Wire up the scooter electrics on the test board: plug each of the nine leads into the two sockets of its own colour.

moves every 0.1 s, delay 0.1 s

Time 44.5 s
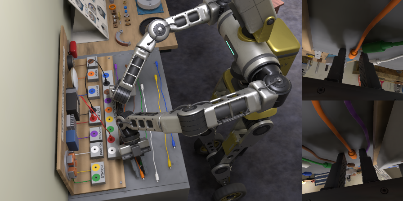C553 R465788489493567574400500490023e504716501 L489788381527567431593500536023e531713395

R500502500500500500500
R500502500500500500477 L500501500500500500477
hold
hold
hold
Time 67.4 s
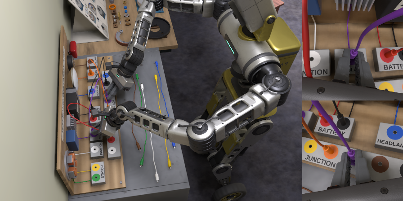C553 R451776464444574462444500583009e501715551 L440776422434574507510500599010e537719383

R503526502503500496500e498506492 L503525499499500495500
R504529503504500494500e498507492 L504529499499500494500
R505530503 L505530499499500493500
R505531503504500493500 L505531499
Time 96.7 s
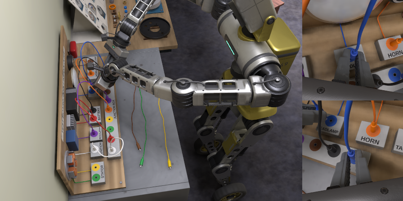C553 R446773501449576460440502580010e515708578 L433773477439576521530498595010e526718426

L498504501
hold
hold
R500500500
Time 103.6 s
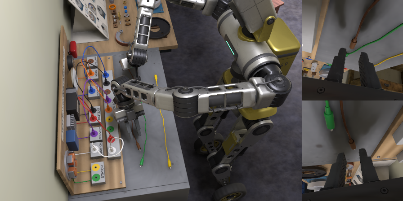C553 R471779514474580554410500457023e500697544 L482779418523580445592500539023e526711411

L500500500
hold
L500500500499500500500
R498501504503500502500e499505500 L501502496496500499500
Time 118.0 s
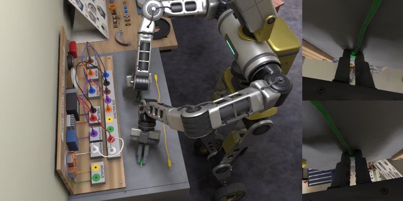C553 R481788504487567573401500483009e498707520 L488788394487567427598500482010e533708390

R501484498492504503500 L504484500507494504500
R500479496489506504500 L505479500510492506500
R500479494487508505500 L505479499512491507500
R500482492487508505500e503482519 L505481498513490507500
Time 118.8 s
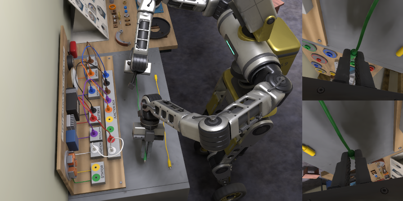C553 R480774499489586550401485504009e499694534 L492774393487584448598520508010e545699374

R497490474486508505500 L501489485514490507500
R496490474485508505500 L501490484513490508500
R496489474485508506500 L501490484513490508500
R497489474486508506500 L501489484514490508500
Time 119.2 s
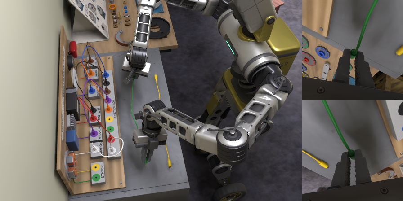C553 R479769488487594532404480520009e500692536 L493769387484592464592527528010e556699363

R496490474486508505500e501495500 L500490484514490507500
R496491473486508505500 L499491485513489506500
R496491472486508504500 L497491485513489506500
R497492472486509503500 L495492485514489505500
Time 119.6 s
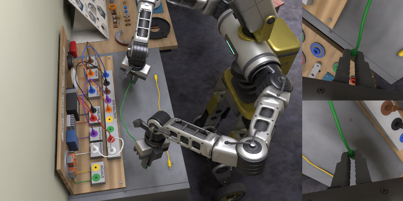C553 R477764474481598511410478539009e500691537 L493764379477596483581529551010e570701355

R497493471486509503500 L494493485514489504500
R497493471486509502500 L494493485514489504500
R496493471486509502500 L494493485514489505500
R496493471487509502500e500500493 L494493485514488505500
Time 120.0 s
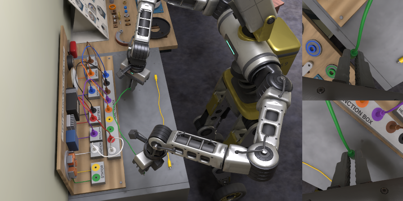C553 R476761463478597495417484553009e500692535 L490761373473596497571522567010e574703353

R497493470487509502500 L493494485514488504500e509502497
R497494468486509502500 L492495486514489503500
R496497466487509502500 L489496489513489503500
R493500466488509501500 L485500492512488503500
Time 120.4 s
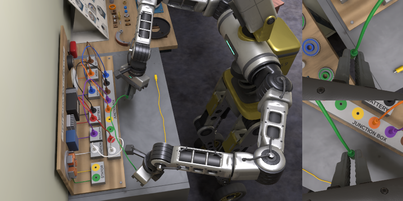C553 R474758448473593477427496568009e500693529 L487758366465593514554508584010e578705352

R488503467489508501500 L475503499511489502500
R483506471491508501500 L465507507509490502500
R481510478492506502500 L460510512507492503500
R480512484494504504500e500510488 L459511513505494504500
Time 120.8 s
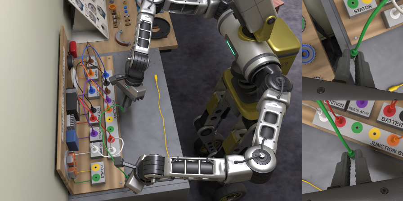C553 R469759435469589468435505576009e499697523 L477759366459589522541497591010e571707354

R482513490495503505500e500508492 L461512513503496506500
R484513494496502506500 L464512513502497507500
R485514497497502507500 L467513512501498508500e480508514
R487515497497502508500 L470515511500499509500
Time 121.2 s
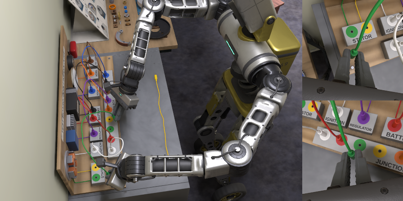C553 R461765430461584462439507579009e499702519 L459765371451584524535494593010e558711361

R490517497498501509500 L477516508500499509500
R493517497498500509500 L484518506499499508500
R497514498499500507500 L491514503499499507500
R499509499499500504500e500504498 L495509502500500505500
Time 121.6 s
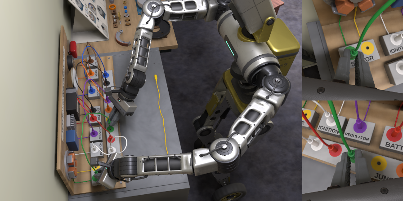C553 R457773428449576460439501579009e499708517 L448773375440576523534499594010e552718366

Re500499497 L498505500
R500501500500500501500
hold
hold
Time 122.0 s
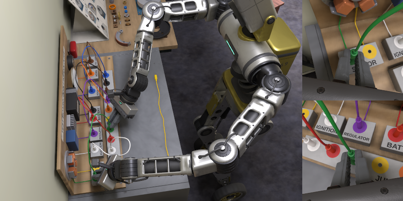C553 R456775428447574459439500580009e499708516 L447775376437574523534500594010e552719366

hold
hold
hold
hold
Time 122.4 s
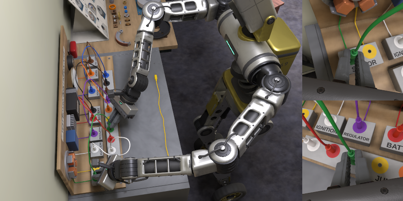C553 R456774428447574459439500580009e499708516 L447775376437574523534500594010e552718366

hold
hold
R499503500 L500502500
R499505501 L500505501
R500507501 L500508501
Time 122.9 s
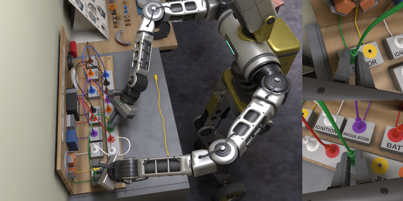C553 R456775428447574459439500580009e499708516 L447775376437574523534500594010e552719366

R500509501501500499500 L500510500499500499500
R501517501502500498500 L502517500499500497500
R502526503503500496500 L504526500498500496500
R503528503503500495500 L505530500498500494500
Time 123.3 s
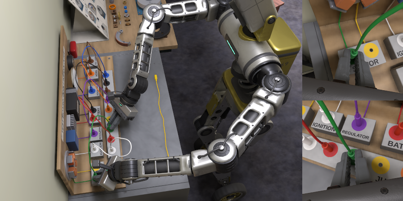C553 R456778428447574459439500579010e499710516 L447778376437574522534501594010e552720367

R504531504504501494500 L505531501
R504532504 L505532501499501492500
hold
hold
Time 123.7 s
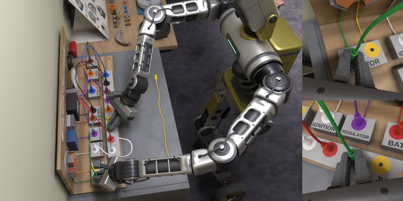C553 R456778428446573459440501580009e499712516 L447778376436574521533501594010e551722368

R504530503 L505530500
R502520502504500496500 L503520500499501494500
R501509501503500498500e500497498 L502509500500501497500
R500504501502500498500e500495499 L501504500500501498500
R500500500501500499500 L500500500500501499500
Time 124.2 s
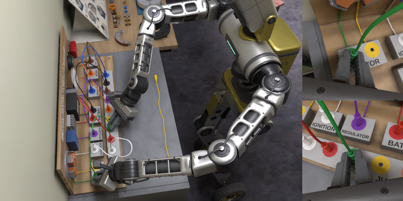C553 R456778428446574459439500580009e499711516 L447778376436574522533501594010e552721367

L500499500
hold
hold
hold
R500500500500500500510 L500499500500500500510
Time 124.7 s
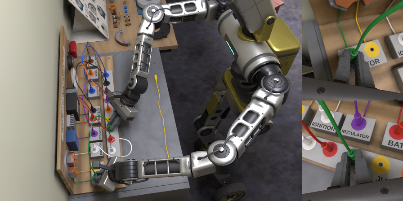C553 R456778428447574459439500580009e499710516 L447778376437574523534500594010e552721367

hold
hold
hold
hold
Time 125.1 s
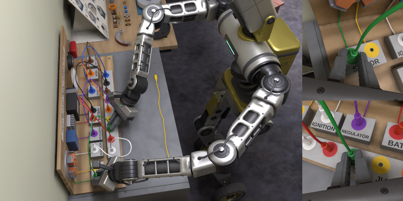C553 R456778428447574459439500580009e499710516 L447778376437574523534500594020e552721367

hold
hold
R501497502 L502498499
R504493503 L505494499
R507487505501500500500 L511485496
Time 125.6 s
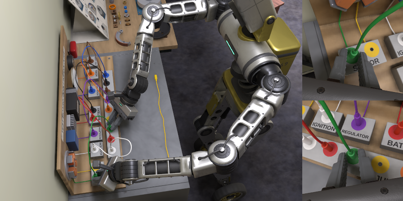C553 R456777429447574459439500580019e499710516 L448777375437574523534500594020e552721366

R511480508502499499500 L518476493499501499500
R513474510503498499500 L525469491497503497500
R513472509505497498500e502474510 L530464491495504496500e525474482
R511468509507495496500e501484503 L533462494494505495500e525473485
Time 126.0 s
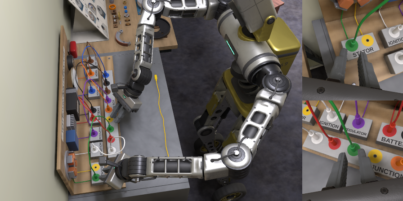C553 R462766433449577462437497578019e499700521 L458763372440577521537503593020e563711358

R511461509510493495500e505471505 L535462498492507493500e523475489
R511459511512492495500 L534463503490508491500
R512459511513492495503 L533465507489509491503
R514470518514491493500 L530475510488510490500
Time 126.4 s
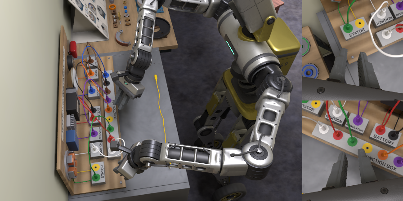C553 R467748437459586471428489569022e501689523 L474747373452586516549511587023e572701355

R517483526514491493500 L525487513488511490500
R519494532514491494500 L521496515487511489500
R521501536515490494500e503490516 L519501516487510489500
R522504538515490493500 L518504516487510490500
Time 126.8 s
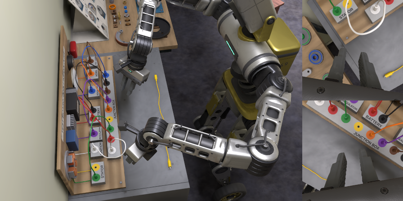C553 R474743449470594483419484557022e502685528 L483743378466594506562518576023e572697355

R522505538515491493500 L519505516488510490500
R522506538515491493500 L519505516488510490500
R521508537515490494500 L519507515487511490500e489488509
R520512535515490494500 L520512515487511489500e488491509
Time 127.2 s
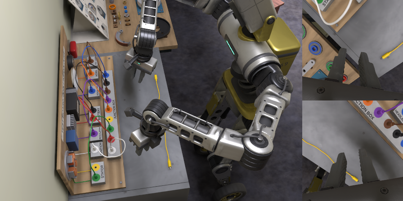C553 R484746466481598502410482540022e503682535 L491746385480598492576521562023e568694358

R520518532515491493500 L521517515488510489500e487497508
R519523530515491493500 L522523513488510490500e487500508
R518526529515491494500 L523526512488510490500e486501509
R518527528515491494500 L524527513487510490500
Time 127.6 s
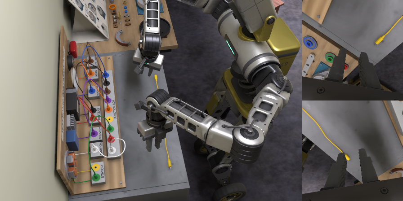C553 R493754480488597522404484522022e503683538 L501754391493597475588518545023e562691362

R518527527515491493500 L523527514488510490500
R516528525515491493500e496509491 L521528512488510490500
R515528522514490494500 L519529510488510490500
R511528517514490494500 L515529508488510491500
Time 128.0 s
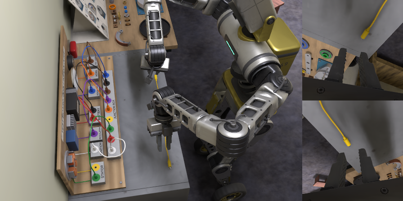C553 R501768493493589544400491502022e501689534 L512768397503589455596509525023e551694369

R507529512514491494500 L509528505488509491500
R504525506511493495500 L505524503490508492500
R502517503508495497500 L503517502494506494500
R502509501504497498500 L502509501497503497500
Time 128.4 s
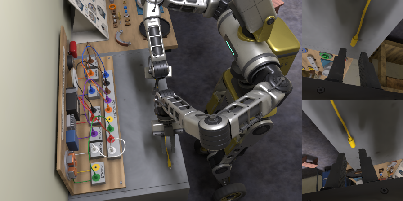C553 R503778496494582557400499491022e499695527 L514778399507581442599501513023e544699375

R501503500 L500503500
hold
hold
R500500501501500501500 L500500500499500500500
R499502504504500501500 L501502496496500500500e497498504
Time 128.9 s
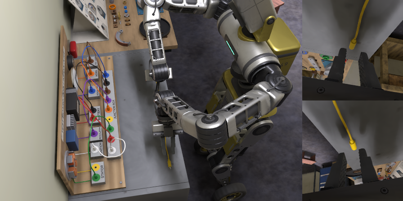C553 R503779496494580559401500489022e499697525 L515779399507580441599500512023e542700377

R498504508507500501500 L501504491493500499500e494500508
R498506511510500501500 L501505488490500499500
R499507512511500501500 L501508488489500499500
R499509510509500501500 L501510490491500499500
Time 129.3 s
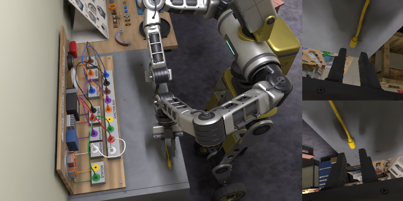C553 R503781500492574567401500489022e499699522 L515781396508574433599500512023e540701380

R499511507506499501500 L501511493494500499500
R500512503 L500511496
R500512501501500500500 L500511499
R500509500 L500509500
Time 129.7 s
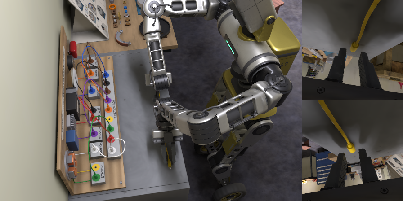C553 R502785503491567574401500488022e499704518 L515785393509567426599500512023e537705383

R500506500 L500506500
L500503501
hold
hold
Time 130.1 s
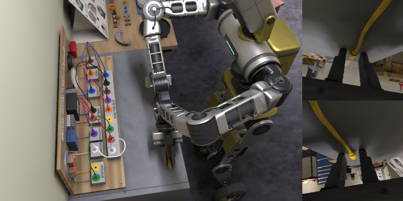C553 R502788503491566574401500488022e499706517 L515788392509567426599500512023e537707383

R500501500499500500477 L500501500500500500477
hold
R499501500500500500500
hold
